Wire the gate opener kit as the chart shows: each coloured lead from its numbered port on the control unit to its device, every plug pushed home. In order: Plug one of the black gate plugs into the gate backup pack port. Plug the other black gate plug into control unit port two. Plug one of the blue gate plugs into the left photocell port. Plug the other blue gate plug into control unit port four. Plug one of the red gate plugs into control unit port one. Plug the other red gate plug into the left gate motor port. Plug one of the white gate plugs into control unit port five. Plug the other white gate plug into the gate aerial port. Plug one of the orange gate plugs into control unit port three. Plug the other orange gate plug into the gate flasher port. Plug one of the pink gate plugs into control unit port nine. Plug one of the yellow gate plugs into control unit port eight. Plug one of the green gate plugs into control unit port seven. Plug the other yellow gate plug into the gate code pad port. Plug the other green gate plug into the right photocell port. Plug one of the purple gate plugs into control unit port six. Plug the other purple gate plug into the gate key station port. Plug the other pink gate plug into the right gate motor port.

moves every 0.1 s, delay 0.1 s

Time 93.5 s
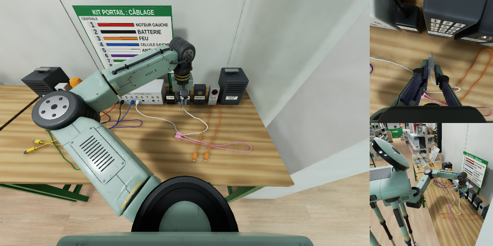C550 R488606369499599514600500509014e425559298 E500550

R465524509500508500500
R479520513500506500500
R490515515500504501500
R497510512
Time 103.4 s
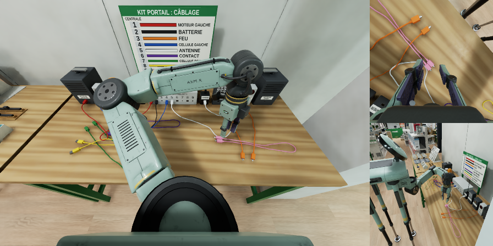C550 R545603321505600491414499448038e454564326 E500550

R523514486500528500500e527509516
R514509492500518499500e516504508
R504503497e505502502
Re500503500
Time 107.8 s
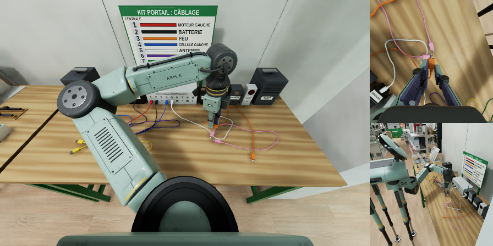C550 R522600335508600496460500408014e435556308 E500550

R466500520500470500500e481496475
R467500520500471500500e483495476
R467500520500470501500e485493477
R467500520500470501500e488493479
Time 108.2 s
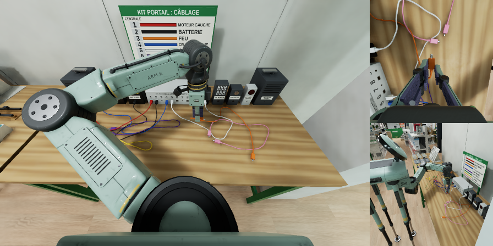C550 R509600343509600499498499400014e427554298 E500550

R467499520501470501500e490494481
R467500520501469500500e491494481
R467500520500470500500e493494484
R467500520500470501500e495493486
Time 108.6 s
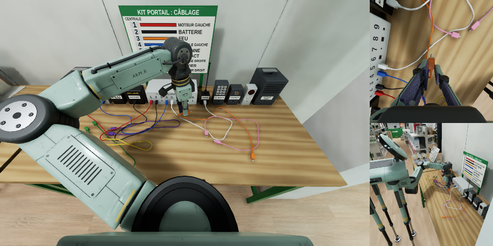C550 R493600353508600503547499412014e423551290 E500550

R467501520500470501500e496493488
R468503520501470500500e497494490
R468507520501470500500e497496491
R471510518500472501500e499498496
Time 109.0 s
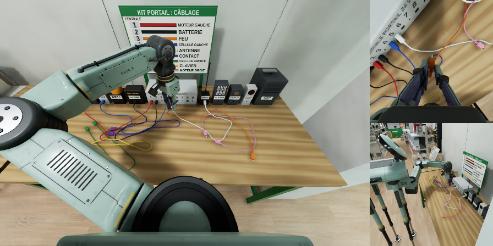C550 R481601360506600506577499437014e421549286 E500550

R482507511500482501500e499499497
Re500498498
R500499500
hold
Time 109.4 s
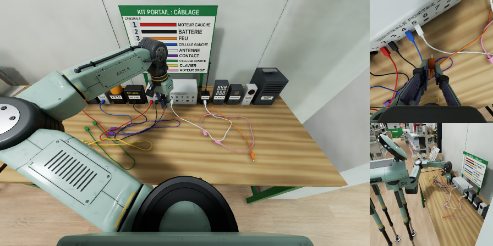C550 R476603363504600507587500450014e421548285 E500550

R499501501500499500500
R490508507500489500500
R479516514500477500500
R475521519500472500500e500503503
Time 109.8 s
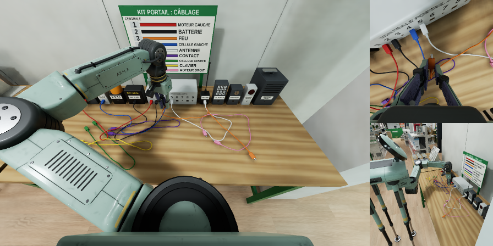C550 R472606366503600507594500465014e421550286 E500550

R478522521501474500500e502503507
R486519520501480500500e503505510
R493515519501485500500e505505513
R498510514500491501500
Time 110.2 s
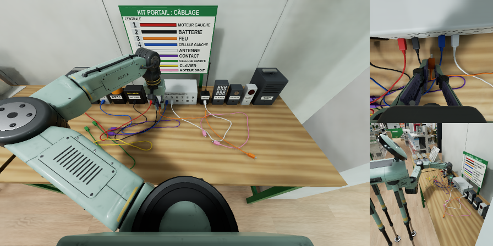C550 R465615375500600508600500498014e423552290 E500550

R500505508
R500502504
R500501501
hold
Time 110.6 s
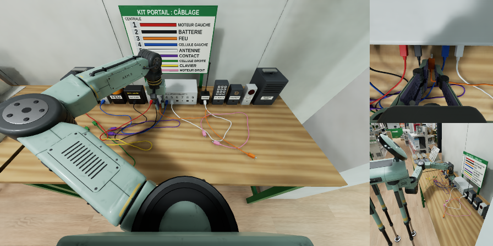C550 R465616377500600508600500499014e424552292 E500550

hold
hold
R500500505
R500500510
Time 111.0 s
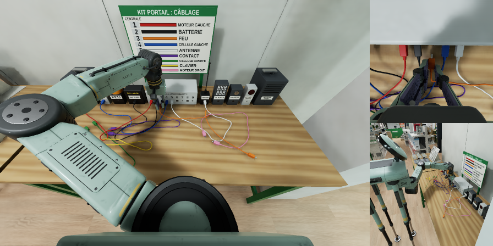C550 R465616378500600508600500499014e424552292 E500550

R500500512
R500500510501500500500
R500500508
R500500507
